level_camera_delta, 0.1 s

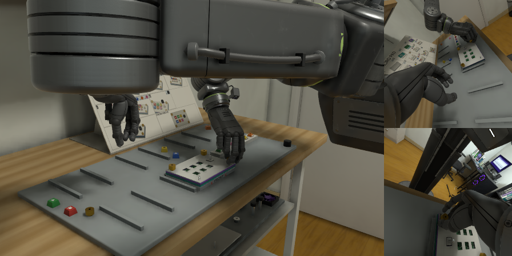R 98 311 777, 0 100 0, 45 0 -89, 17, tips 16 23 105, 21 54 105, 1 51 105, -9 34 55, -18 33 50. L -122 221 636, 0 100 0, -30 0 -95, 21, tips 13 -22 104, 20 -57 105, 5 -56 106, -8 -34 55, -18 -33 50. Base. Camera 361, 1 30 95, 100 -3 0

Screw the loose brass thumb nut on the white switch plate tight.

R500500500500500500499t492500500i506495500m507505500r500500499l500500500 L500500500500500500501t500500500i500500500m500500500r500500499l499500499 B500500500
